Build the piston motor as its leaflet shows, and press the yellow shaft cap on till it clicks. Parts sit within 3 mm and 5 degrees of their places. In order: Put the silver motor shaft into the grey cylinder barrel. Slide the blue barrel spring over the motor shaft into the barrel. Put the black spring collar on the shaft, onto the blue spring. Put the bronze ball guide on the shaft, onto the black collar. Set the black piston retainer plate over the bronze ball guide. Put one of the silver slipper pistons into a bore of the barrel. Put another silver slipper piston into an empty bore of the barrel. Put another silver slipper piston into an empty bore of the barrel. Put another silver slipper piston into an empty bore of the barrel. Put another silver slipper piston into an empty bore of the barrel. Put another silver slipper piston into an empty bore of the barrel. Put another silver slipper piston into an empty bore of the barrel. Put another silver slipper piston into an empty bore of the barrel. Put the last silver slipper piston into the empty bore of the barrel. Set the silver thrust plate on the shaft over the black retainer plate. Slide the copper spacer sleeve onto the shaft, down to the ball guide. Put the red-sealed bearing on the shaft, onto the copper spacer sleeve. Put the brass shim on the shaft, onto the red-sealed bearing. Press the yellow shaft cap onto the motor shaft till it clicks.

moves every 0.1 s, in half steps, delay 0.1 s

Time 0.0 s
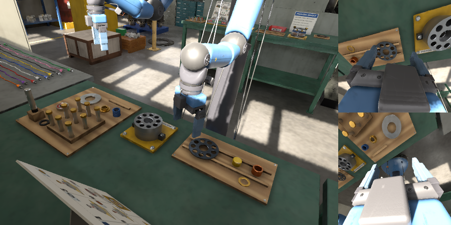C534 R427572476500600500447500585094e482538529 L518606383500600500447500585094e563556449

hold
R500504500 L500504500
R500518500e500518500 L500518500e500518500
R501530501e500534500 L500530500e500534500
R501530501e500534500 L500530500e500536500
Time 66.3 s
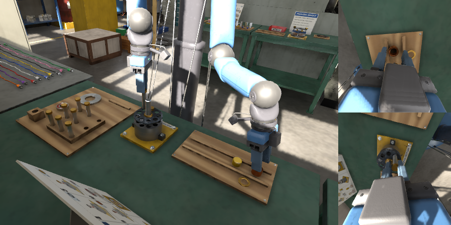C534 R478593417500600497520503598021e466560494 L577624361517597481426500433044e553567451

R501528496
R500528500
R500528503
R500530503
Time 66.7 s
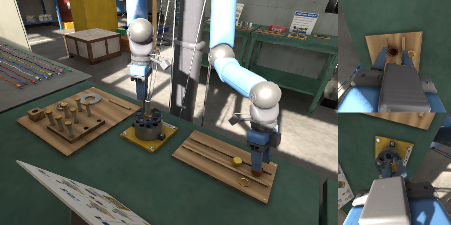C534 R479599416500600500520500598021e466560493 L577624360517597481426500433044e553567451

R500542500
R500554500
R499548501
R499532501
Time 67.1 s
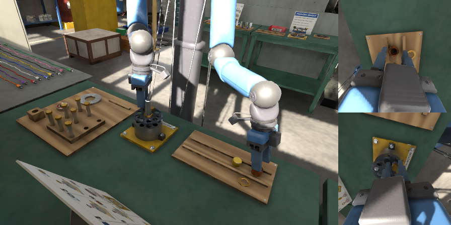C534 R479609416500600499520501598021e466561494 L577624361517597481426500433044e553567451

R499516501
hold
hold
R500502500
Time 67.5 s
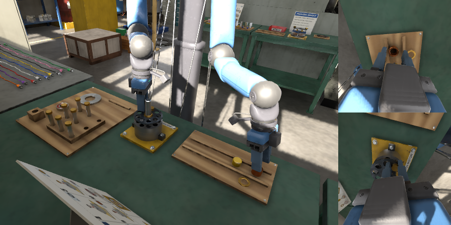C534 R479611416500600499520501598021e466561495 L577624361517597481426500433044e553567451

R500500500500500500510
R500500500500500500505
hold
hold
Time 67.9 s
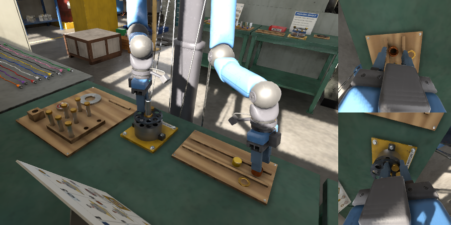C534 R479611416500600499520501598031e466561495 L577624361517597481426500433044e553567451

hold
hold
hold
hold
R499484501
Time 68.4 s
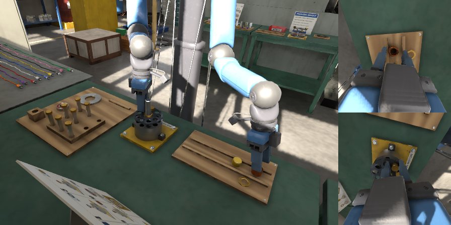C534 R479611416500600499520501598026e466561495 L577624361517597481426500433044e553567451

R496470502
R477470504500496500500
R456476506500490500500
R437486509501482501500
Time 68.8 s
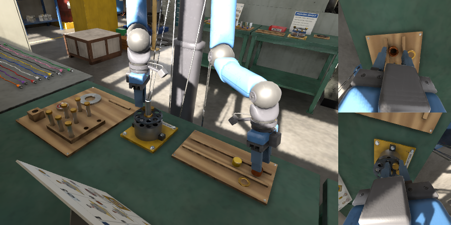C534 R475606417500600499517501598026e465561495 L577624361517597481426500433044e553567451

R425496510501472501508
R414506513501466499500
R404510515500466500500
R399510515500468500500
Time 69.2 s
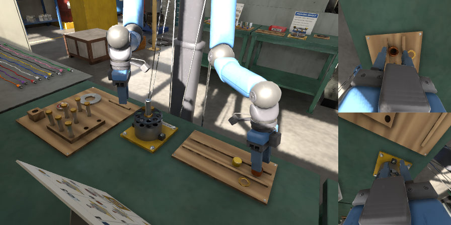C534 R458605420500600500496500600034e459563498 L577624361517597481426500433044e553567451

R396510515501466501500
R399510515501466501500
R406510513500466500500
R417510510499468501500
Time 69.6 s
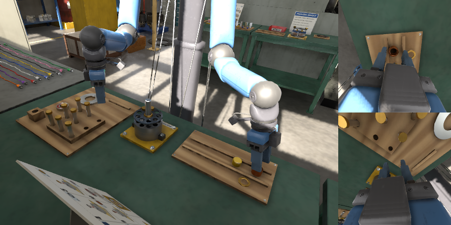C534 R436608423501600500471500596034e452563500 L577624361517597481426500433044e553567451

R430508508500470503500
R446508507501482501500
R462508506500494500500
R482504505
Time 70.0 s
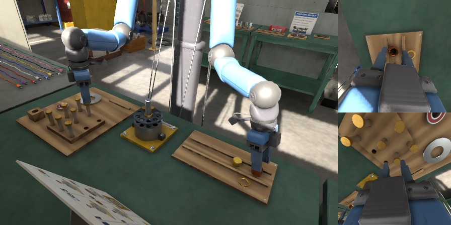C534 R421610425500600500455500589034e447563500 L577624361517597481426500433044e553567451

R494500503
hold
hold
R500508500
R500518500
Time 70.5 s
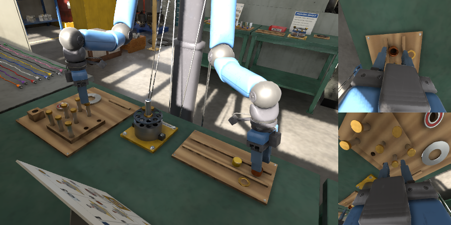C534 R420610426500600500455500589034e446563500 L577624361517597481426500433044e553567451

R500522500
R500520500
R500512500
hold
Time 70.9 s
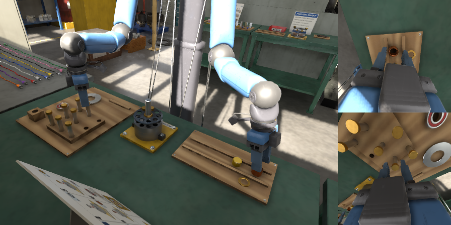C534 R420615425500600500455500589034e446563501 L577624361517597481426500433044e553567451

hold
R500498500500500500466
hold
hold
hold
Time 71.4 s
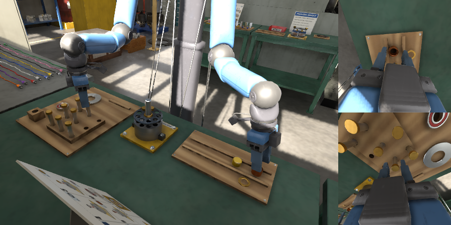C534 R420615426500600500455500589030e446563501 L577624361517597481426500433044e553567451

hold
hold
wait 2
R500484500
R500464500
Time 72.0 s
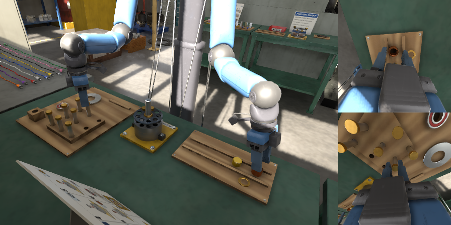C534 R420615426500600500455500589021e446563501 L577624361517597481426500433044e553567451

R500440500
R506424500
R528426493497500500500
R553438487493500502500
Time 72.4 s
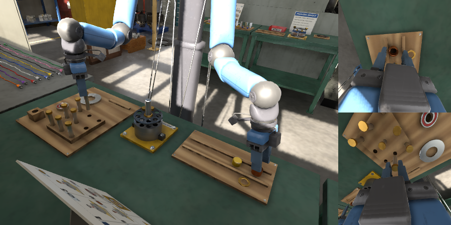C534 R421601425500600499455501589021e446562499 L577624361517597481426500433044e553567451

R576458480493498502500
R594474476494498500500
R601482474496498499500
R602486472496498499500
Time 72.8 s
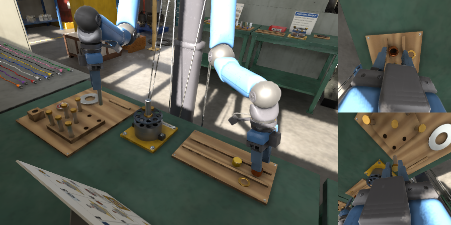C534 R439593420499600495454504589021e451562498 L577624361517597481426500433044e553567451

R601488474499498499500
R601490477500498497500
R598490477503498497500
R591490478
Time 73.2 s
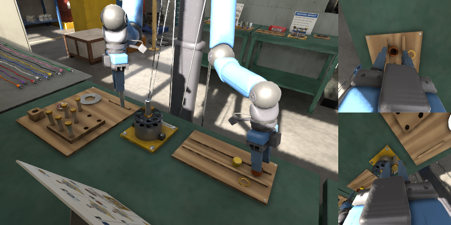C534 R461591414500600494452505588021e459560493 L577624361517597481426500433044e553567451

R570492483503498500500
R544496491
R520498496501500499500
hold
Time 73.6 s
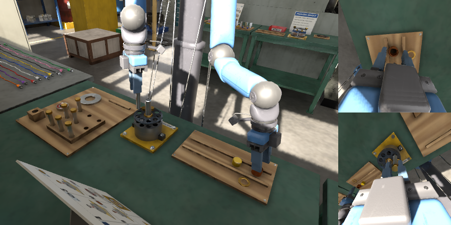C534 R474590411500600496451503587021e465557488 L577624361517597481426500433044e553567451

R499498501
hold
R500500500
R500512497503500500500
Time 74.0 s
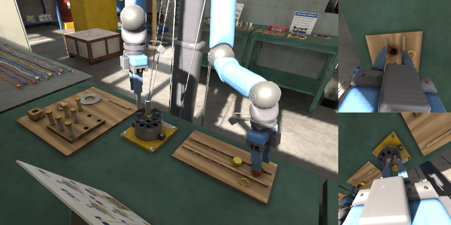C534 R474589411500600496452503588021e465557488 L577624361517597481426500433044e553567451

R501524496506500500500
R500528497504500501500
R500528500
R500528500
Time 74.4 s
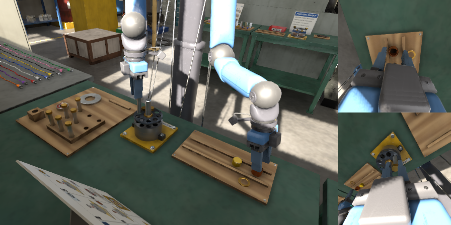C534 R474595410500600499452501588021e465556487 L577624361517597481426500433044e553567451

R499528501
R499528501
R501530501
R501540501
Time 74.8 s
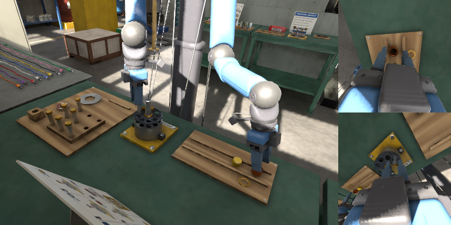C534 R474601410500600499452501588021e465557489 L577624361517597481426500433044e553567451

R501554501
R500548500
R500532500
R500516500
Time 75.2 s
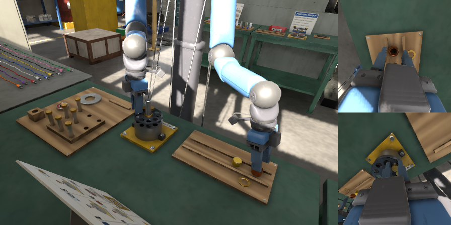C534 R474610410500600499452501588021e465558490 L577624361517597481426500433044e553567451

hold
hold
R500502500
R500500500500500500510
R500500500500500500505
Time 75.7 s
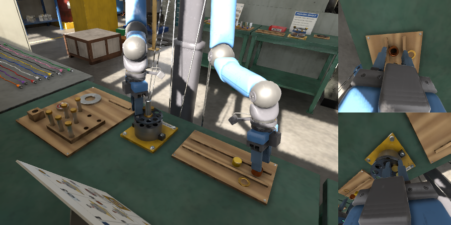C534 R474611410500600499452501588021e465558490 L577624361517597481426500433044e553567451

hold
hold
hold
hold
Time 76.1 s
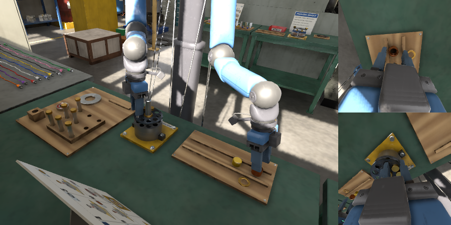C534 R474611410500600499452501588026e465558490 L577624361517597481426500433044e553567451

hold
hold
R500484500
R497470500
R490472496500498500500
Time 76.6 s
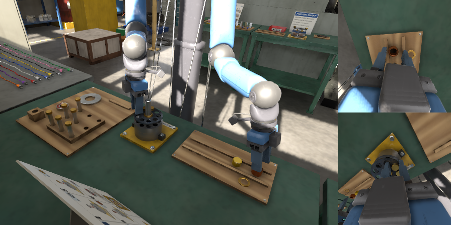C534 R474609410500600499452501588026e465558490 L577624361517597481426500433044e553567451

R479482494500494500500
R454498485500488500500
R431510477499484501500
R413512470497480503500
